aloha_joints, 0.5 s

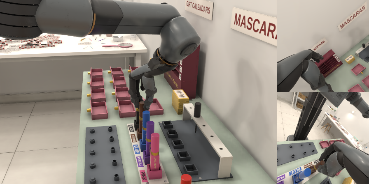R joints 60 59 -63 81 118 -87 -98, 539 -225 114, -1 0 -100, -62 79 0, 11, tips 17 32 124, 25 60 125, 6 60 125, -13 41 66. L joints 66 61 -41 127 62 -98 70, 543 113 390, 0 0 -100, -100 0 0, 96, tips 17 13 122, 29 -106 123, 6 -107 125, -18 -107 121. Torso joints 716. Base. Camera 442 -925 448, 11 91 -39, 99 -12 0
[1.152, 1.065, -0.711, 2.210, 1.087, -1.718, 1.217, 1.00, 0.017, 0.013, 0.122, 0.029, -0.106, 0.123, 0.006, -0.107, 0.125, -0.018, -0.107, 0.121, 1.040, 1.021, -1.096, 1.422, 2.065, -1.519, -1.708, 0.12, 0.017, 0.032, 0.124, 0.025, 0.060, 0.125, 0.006, 0.060, 0.125, -0.013, 0.041, 0.066, 0.716, 0.000, 0.000, 0.000]

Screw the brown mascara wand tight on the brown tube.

[1.155, 1.063, -0.711, 2.209, 1.088, -1.720, 1.217, 1.00, 0.017, 0.013, 0.122, 0.029, -0.106, 0.123, 0.006, -0.107, 0.125, -0.018, -0.107, 0.121, 0.961, 1.193, -1.089, 1.630, 2.073, -1.167, -1.291, 0.00, 0.018, 0.044, 0.121, 0.024, 0.053, 0.123, 0.006, 0.055, 0.123, -0.013, 0.041, 0.060, 0.715, 0.000, 0.000, 0.000]
